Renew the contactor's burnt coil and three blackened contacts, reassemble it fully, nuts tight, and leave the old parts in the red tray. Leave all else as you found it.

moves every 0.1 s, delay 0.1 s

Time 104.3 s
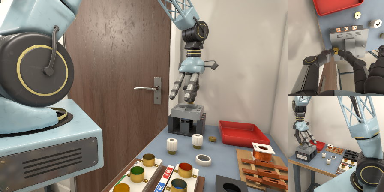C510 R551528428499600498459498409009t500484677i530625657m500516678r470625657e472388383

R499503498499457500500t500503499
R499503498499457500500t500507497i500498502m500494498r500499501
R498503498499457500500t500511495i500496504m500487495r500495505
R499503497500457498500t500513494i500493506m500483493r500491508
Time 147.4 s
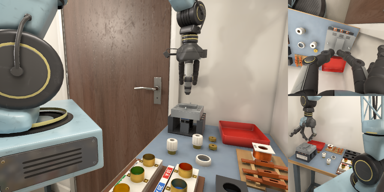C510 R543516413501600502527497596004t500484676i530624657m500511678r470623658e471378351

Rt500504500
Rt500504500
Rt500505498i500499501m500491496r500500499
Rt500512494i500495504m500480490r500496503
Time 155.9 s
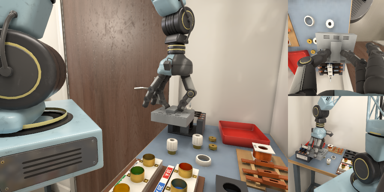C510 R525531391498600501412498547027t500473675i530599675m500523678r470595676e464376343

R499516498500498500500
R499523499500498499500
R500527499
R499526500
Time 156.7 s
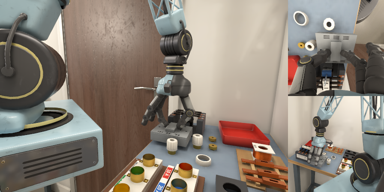C510 R524546390499600500410499545027t500473675i530599675m500523678r470595676e477380348

hold
hold
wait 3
R500503500
R500507500
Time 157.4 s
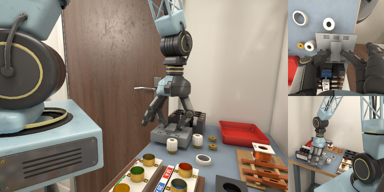C510 R524546390499600500410499545027t500473675i530599675m500523678r470595676e478380349

R500508500
R500506500
R500503500
hold
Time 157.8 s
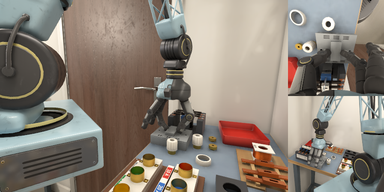C510 R524549390499600500410499545027t500473675i530599675m500523678r470595676e480381350

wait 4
R500500500t500512496i500499500m500481493
Rt500501500i500499500m500499500
Rt500499500i500501500m500501500
Ri500501500
Rt500499500
Rt500499500m500500499
Rt500497500m500502500
Rt500497500m500503500
Rt500497500m500502500
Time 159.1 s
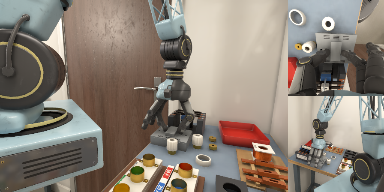C510 R524549390499600500410499545036t500468675i530599675m500528678r470595676e480381350

Rm500501500
Rt500498500
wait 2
R500495500t500499499
R500488500
R501476501501502500500t500501500i500511494m500502500r500512493
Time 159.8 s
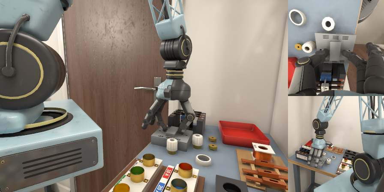C510 R524548391499600500411499545038t500467675i530599675m500528678r470595676e478380349

R503469503500506500500t500499501i500518488m500504500r500517491
R508470510500517500500t500495501i500518488m500508500r500520487
R514477517500529500500t500491501i500513490m500510500r500516489
R518482521500535500500t500489500i500510492m500511500r500512491
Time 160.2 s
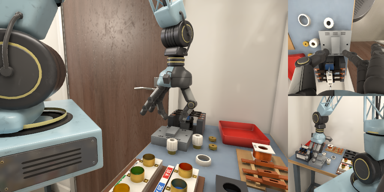C510 R527536393499600501420499560046t500465676i530617664m500533678r470613666e470377346

R518484521500537500500t500488500m500511500r500509493
R517485522500537500500t500488500i500505496m500512500r500505496
R517486522500537500500t500487500m500512500r500502498
R518488521501537500500t500487500m500512500
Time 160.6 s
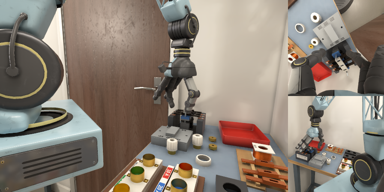C510 R535528404500600501470499595076t500450676i530623659m500548678r470624658e471378350

R518489521501537500500t500487500i500502498m500512500
R517490521501537500500t500487500m500512500
R517494521500536500500t500488500m500512500
R514502518500530500500t500488500i500503497m500511500
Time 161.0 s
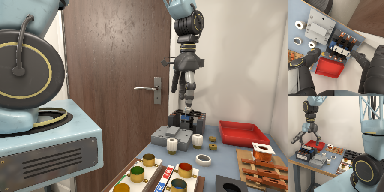C510 R542525412500600502518498598101t500437676i530623659m500561678r470624657e474380356

R511511514501523499500t500489500m500510500
R506519507501513499500t500493500
R501522502
R500518500
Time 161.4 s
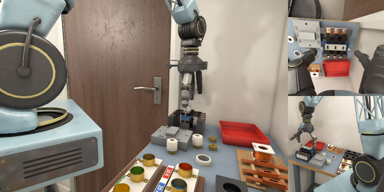C510 R546530417501600502545498589123t500426676i530622659m500572678r470624657e479383361

R500511499
R500505499
hold
hold
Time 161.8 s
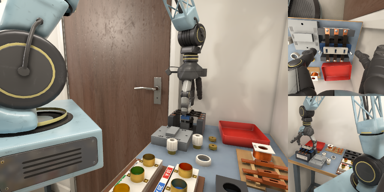C510 R546535416501600502544498590124t500426676i530622659m500573678r470624657e481384362

hold
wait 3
R500504500
R499509500
R499515500
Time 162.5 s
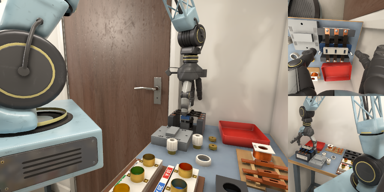C510 R546536416501600502544498590124t500425676i530622659m500573678r470624657e482384363

R500516500
R500514500
R500509500
R499504500
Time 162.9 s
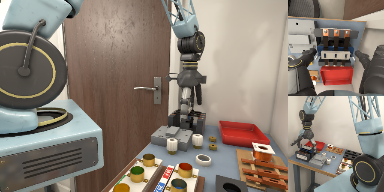C510 R546542417501600502544498590124t500425676i530622659m500573678r470624657e485386365

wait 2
Rt500502500i500502498m500499500
Rt500506500m500496500
Rt500505500
Ri500503497m500496500
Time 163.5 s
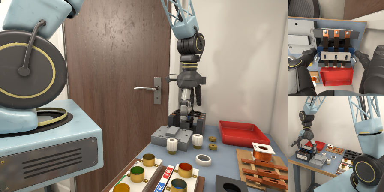C510 R545542417501600502544498590118t500429676i530621660m500570678r470624657e485386365

Rt500497500m500496500
Rm500496500
Rm500496500
Rm500496500
Rt500506500i500503497m500493500r500498501
Rt500512501i500499501m500485501r500493505
Rt500517501i500495504m500478500r500493506
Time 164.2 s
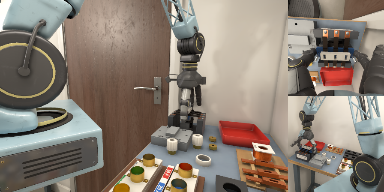C510 R545542417501600502544498590111t500430676i530619662m500564678r470620660e485386366

Ri500493506m500478500r500492506
Rt500516501i500492506m500476500r500492506
Ri500493505r500492506
Ri500495503r500492505
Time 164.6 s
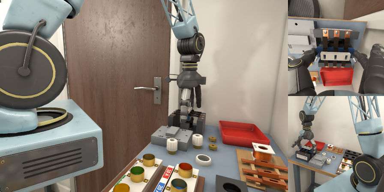C510 R545542417501600502544498590110t500430676i530608670m500564678r470611667e485386365

Rr500492505
Ri500501499r500492505
Rr500492505
R500499500r500492504
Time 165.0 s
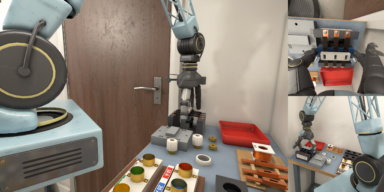C510 R545542417501600502544498590110t500430676i530603673m500564678r470602673e485386365

R500498500r500493503
R500495500
R500492499r500497501
R500488499
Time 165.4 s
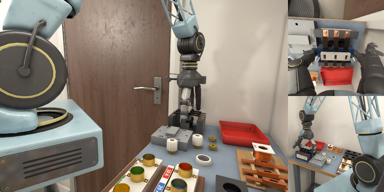C510 R545540417501600502544498590110t500431676i530603673m500564678r470595676e484386365

R500486500
R500485500
R500484500
R500485500
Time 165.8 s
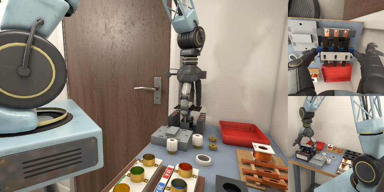C510 R546534417501600502544498590110t500430676i530603673m500564678r470595676e481384362

R500485499
R500485499
R500485499
R497482497499496500500
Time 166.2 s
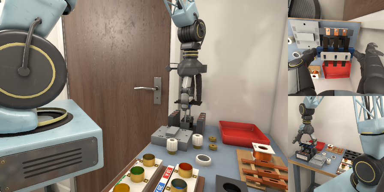C510 R545528416501600502544498590110t500431676i530603673m500564678r470595676e478382360

R493481492499491500500
R486487483500481500500
R479496474500471500500
R475501468500465500500
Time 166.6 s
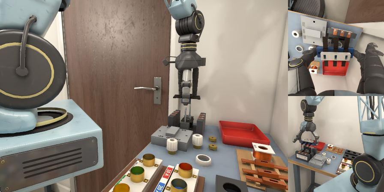C510 R540524410501600502519498598110t500431676i530603673m500564678r470595676e471379353

R474503467500463501500
R474506468500463501500
R475511469500464500500
R479520474500471500500
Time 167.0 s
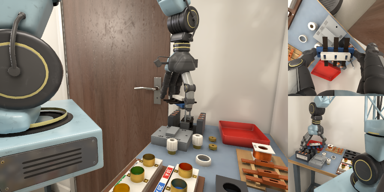C510 R529527396500600503465497593110t500431676i530603673m500564678r470595676e463376345

R485529481499478500500
R492531490499487501500
R496527496500495501500
R498518498500499500500
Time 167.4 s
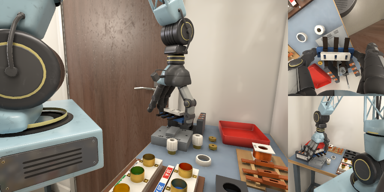C510 R524541391499600503445497583110t500431676i530603673m500564678r470595676e470377347

R500511499
R500505500
hold
hold
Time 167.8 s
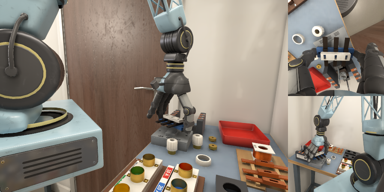C510 R524543390499600502445497584110t500431676i530603673m500564678r470595676e473378349

hold
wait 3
R501501500501499501500
R502504500501498502500
R502507499
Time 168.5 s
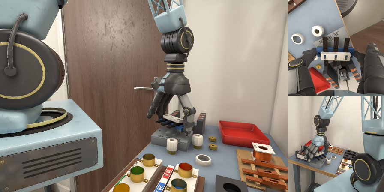C510 R525545390497600503444496583110t500431676i530603673m500564678r470595676e475379349

R500507499500500501500
R499504500
hold
hold
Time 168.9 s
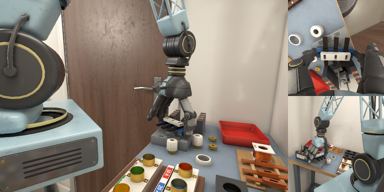C510 R525546390497600503444495583110t500431676i530603673m500564678r470595676e477380349

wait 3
R500500500t500508501i500503498m500488501
Rt500501500i500501500m500500501
Rt500499500m500501500
hold
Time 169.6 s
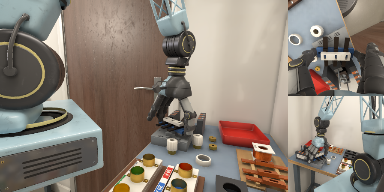C510 R525546390497600503444496583114t500429676i530603674m500566679r470595676e477380349

Rt500499501m500500499
Rt500498500m500501500r500502499
Rt500498500i500503498m500502500r500505498
hold
Rt500497500i500509494m500503500r500512494
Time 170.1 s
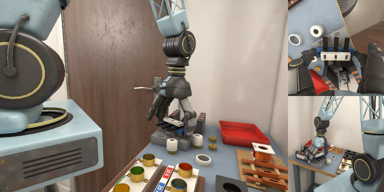C510 R525546390497600503444495583117t500427676i530605672m500568678r470598675e477380349

R500497499t500496500i500513491m500505500r500518490
R500492499i500512491r500518488
R500483500i500509492r500514490
R500472500i500505495r500505496
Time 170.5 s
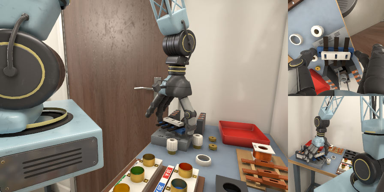C510 R525543390497600503444495583126t500423677i530616664m500572678r470616664e474379348

R504466502499505500500t500497500i500509493m500497500r500508493
R510467507499513499500t500501499m500493499
R517474512498522499500t500505499m500490499
R522482515496529499500t500509499m500489500
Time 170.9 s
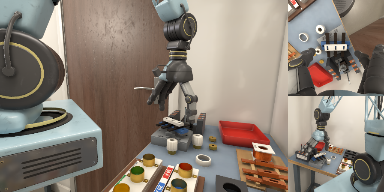C510 R529529393499600502460497592119t500424676i530623659m500566678r470621660e465376345

R524487516496531499500t500511500m500489501
R524490516496530499500t500510500m500489501
R520492514497526499500t500509500m500489500
R516495511497521499500t500508500m500489500
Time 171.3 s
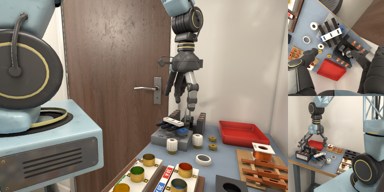C510 R538525399499600497498503600098t500434676i530624658m500555678r470621660e470378350

R511498508498515500500t500508500m500489500
R508499505499510500500t500509500m500488500
R508500505499509500500t500510500m500495500
R511502507498514500500t500510500m500495500
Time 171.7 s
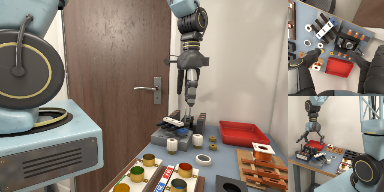C510 R543524402498600494521506598074t500444676i530624658m500541678r470621660e473379353

R515505510498519500500t500510500m500496500
R515509511498519500500t500510500
R512511508498516501500t500511500
R508510506499510501500t500502500i500501499m500495499
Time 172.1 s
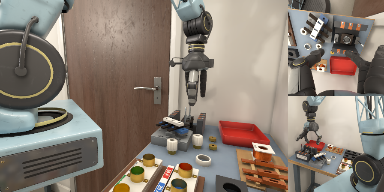C510 R548527406496600492546510588059t500455676i530624658m500537678r470621660e481383360

R505506503500505500500t500501500m500499500
Rt500502500
R500500500t500502500m500499500
Rt500507499i500499500m500491498r500501499
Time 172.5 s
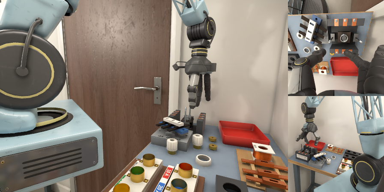C510 R550529407495600492550510586056t500457676i530623659m500536678r470621660e482384361

Rt500502500i500502498m500501500r500504497
Rt500503500i500504496r500505496
Ri500503497r500504497
Rt500501500i500505496
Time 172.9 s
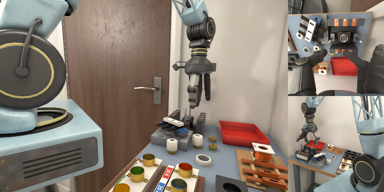C510 R550529407495600492550510586051t500461676i530621660m500535678r470624657e482384361

Ri500503497
hold
Ri500504496
Ri500503497
R500501500
R500505499
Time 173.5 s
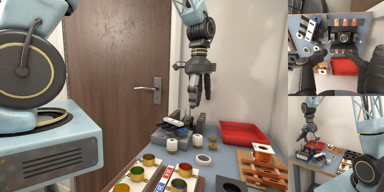C510 R550529407495600492550510586052t500461676i530620661m500536678r470624657e482384361

R500512499i500503497
R500520499
R500526500i500503497
R499527500i500503497
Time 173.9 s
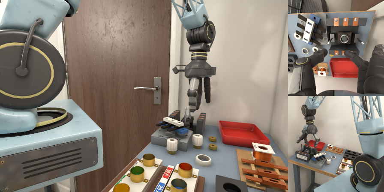C510 R550536407495600492550510586052t500461676i530619662m500536678r470625657e487386364

R499524500i500506494
R500517500
R500509500
R499504500i500506494
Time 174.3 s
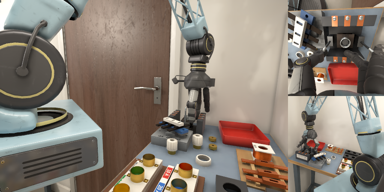C510 R550544407495600492550510586052t500461676i530620661m500536678r470625657e491389366

R499502500i500506494
Ri500506494
R500501500499500500500i500506494
R499501501499499500500i500506494
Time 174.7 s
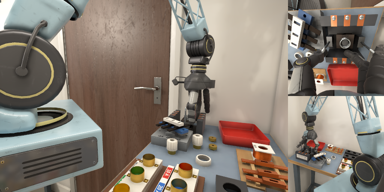C510 R550545407495600493550509586052t500461676i530622660m500536678r470625657e491389366

R499501503499497501500i500506493
R499500506500494502500i500506493
R499500509500493502500
R498500509501493502500i500501498
